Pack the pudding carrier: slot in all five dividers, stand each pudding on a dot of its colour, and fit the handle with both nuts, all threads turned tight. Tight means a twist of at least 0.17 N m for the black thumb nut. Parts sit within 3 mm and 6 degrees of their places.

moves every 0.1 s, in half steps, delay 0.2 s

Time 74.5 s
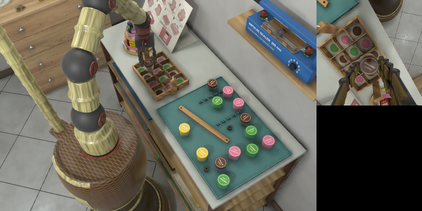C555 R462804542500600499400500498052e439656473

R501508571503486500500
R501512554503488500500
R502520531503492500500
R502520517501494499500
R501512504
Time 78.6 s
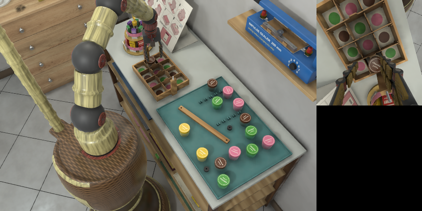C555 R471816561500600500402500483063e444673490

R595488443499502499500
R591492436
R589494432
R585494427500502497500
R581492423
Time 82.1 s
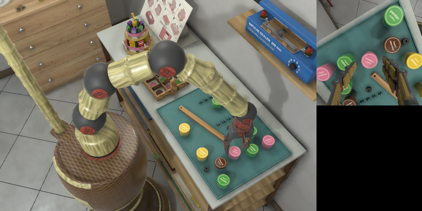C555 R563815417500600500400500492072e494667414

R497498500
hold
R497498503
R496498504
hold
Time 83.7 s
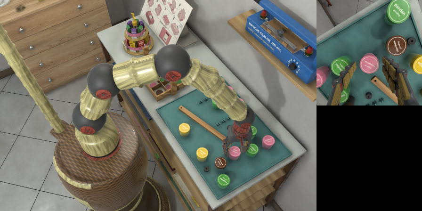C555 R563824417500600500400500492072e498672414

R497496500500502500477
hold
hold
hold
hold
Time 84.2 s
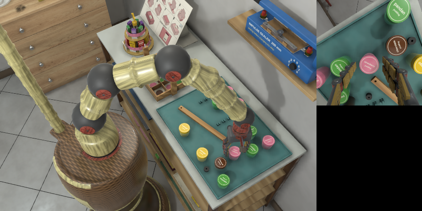C555 R563824417500600500400500493071e498672415

hold
hold
hold
hold
R499496499500500500496
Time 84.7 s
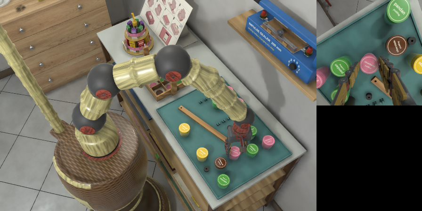C555 R563824417500600500400500493052e498672415

hold
hold
R497496500
hold
hold
Re510496502
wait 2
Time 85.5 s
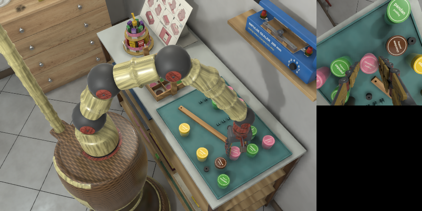C555 R563824417500600500400500493051e498672414

R496476498
R496452501
R495432518
R493428539
R490436568
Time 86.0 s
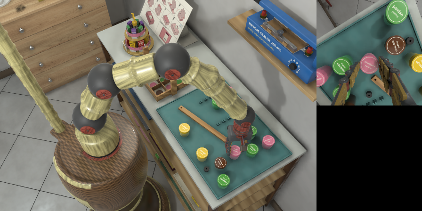C555 R563820417500600500400500493051e496669414

R486450590
R482466603
R479476606
R473484605
R470488605
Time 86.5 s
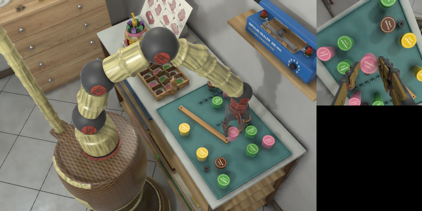C555 R560806436500600499400500493051e488661424

R466492604
R463492604
R461492604
R456494602503502500500
R451494599
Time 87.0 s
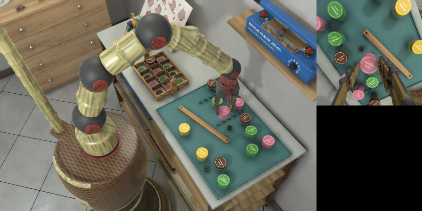C555 R553804463500600499400500493051e483660437

R447494598
R444494595
R440494593
R437494590
R434492590
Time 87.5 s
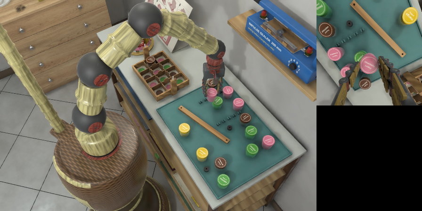C555 R540803489500600500400500494051e477659449

R430494586
R427494583
R423494579
R422492577
R417494573501502501500
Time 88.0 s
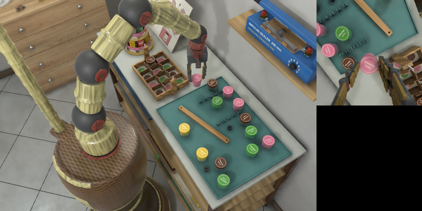C555 R522803513500600499400500494051e468659460

R416494571
R413494568
R412494564
R411494560
R412494556
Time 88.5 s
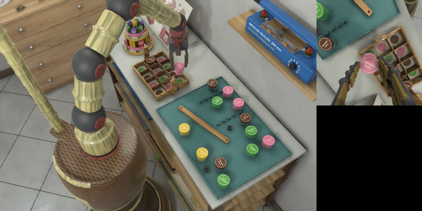C555 R501802532501600499400500495051e457659470

R417496549
R425502541
R438510531
R451516524
R470520515
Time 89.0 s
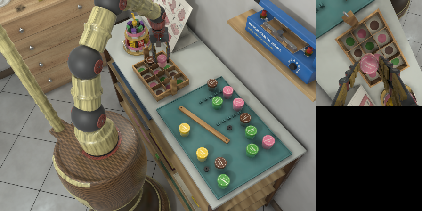C555 R478802546501600499400501495051e447660476

R486520505
R496512498
hold
R500494497
hold
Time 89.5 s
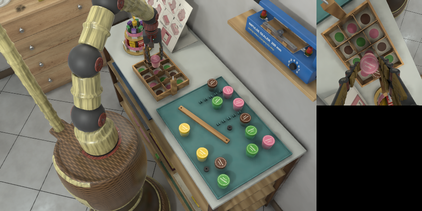C555 R471808550500600500400500495051e444663481

hold
hold
R503496497
R504494496
hold
hold
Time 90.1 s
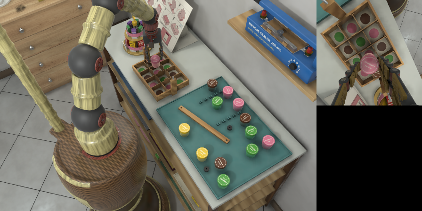C555 R471807550500600500400500495051e444663481

hold
R497512497
R499530496
R499544496
R500546497
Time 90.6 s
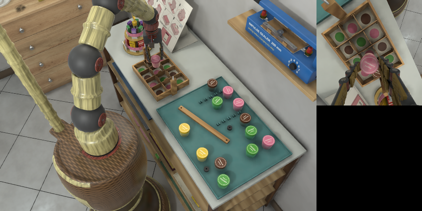C555 R471808550500600500400500495051e444663481

R500544497
R502538496
R502528496
R500518497501502499510
R500506497501502499508
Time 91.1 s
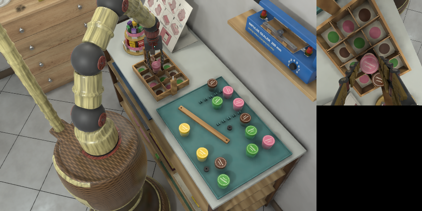C555 R471820550500600499400500495051e446670486

hold
R500496497
hold
hold
hold
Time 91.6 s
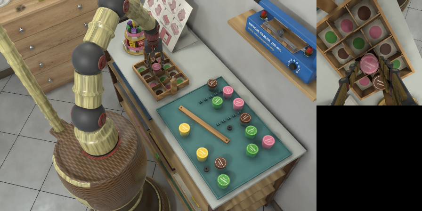C555 R471823550501600500400501496054e447672487

hold
R504476496
R511458495500500500512
R536452488
R561464478
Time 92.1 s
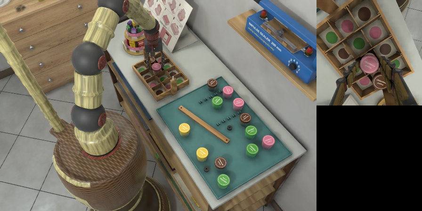C555 R471821550501600500400501496060e446671487

R587472470
R597480463
R597484457
R596488453
R595490449
